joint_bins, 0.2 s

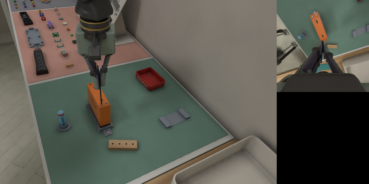R joints -57 111 74 114 66 94 51, 643 -39 193, 2 -1 -100, 93 -38 3, 2. Torso joints 598. Base. Camera 499 -463 551, 40 63 -66, 88 -47 9

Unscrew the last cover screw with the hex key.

129 126 128 130 130 130 38 0 130 128 128 128
